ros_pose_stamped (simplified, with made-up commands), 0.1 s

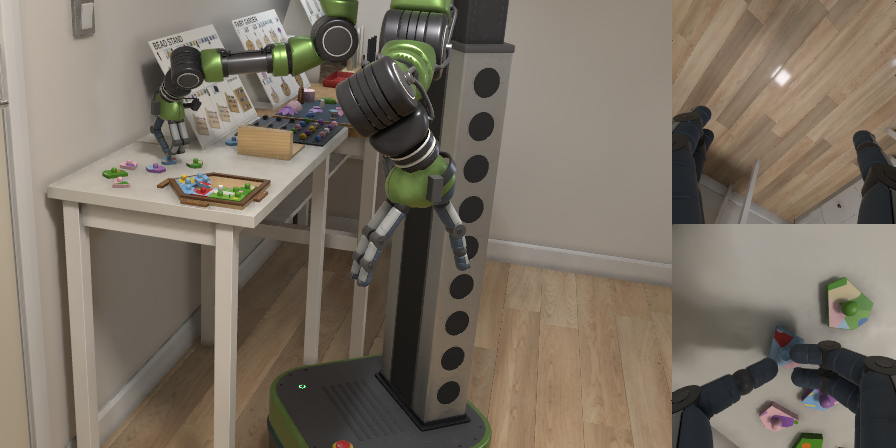R 439 -372 25, 1 -4 -100, -38 93 -5, 9, tips 0 -14 129, 12 13 130, -12 13 130. L 341 703 170, 0 0 -100, -100 0 0, 126, tips 0 75 145, 12 -74 147, -12 -74 147. Base. Camera 831 1563 589, -38 -86 -35, -92 38 6
right_pose: {position: {x: 0.4385, y: -0.3719, z: 0.0251}, orientation: {x: -0.191, y: 0.981, z: -0.023, w: 0.002}}
right_gripper: {position: 0.0095}
right_thumb: {thumb_x: 0.0000, thumb_y: -0.0137, thumb_z: 0.1291}
right_index: {index_x: 0.0115, index_y: 0.0130, index_z: 0.1305}
right_middle: {middle_x: -0.0115, middle_y: 0.0128, middle_z: 0.1304}
left_pose: {position: {x: 0.3411, y: 0.7026, z: 0.1704}, orientation: {x: 0.707, y: -0.707, z: 0.000, w: 0.001}}
left_gripper: {position: 0.1261}
left_thumb: {thumb_x: 0.0000, thumb_y: 0.0752, thumb_z: 0.1454}
left_index: {index_x: 0.0115, index_y: -0.0741, index_z: 0.1465}
left_middle: {middle_x: -0.0115, middle_y: -0.0741, middle_z: 0.1465}
base: {forward: 0.0000, left: 0.0000, turn_left: 0.000}

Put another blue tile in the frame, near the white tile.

right_pose: {position: {x: 0.4389, y: -0.3732, z: 0.0160}, orientation: {x: -0.187, y: 0.982, z: -0.023, w: 0.006}}
right_gripper: {position: 0.0097}
right_thumb: {thumb_x: 0.0000, thumb_y: -0.0139, thumb_z: 0.1292}
right_index: {index_x: 0.0115, index_y: 0.0124, index_z: 0.1307}
right_middle: {middle_x: -0.0115, middle_y: 0.0123, middle_z: 0.1306}
left_pose: {position: {x: 0.3412, y: 0.7026, z: 0.1703}, orientation: {x: 0.707, y: -0.707, z: 0.000, w: 0.001}}
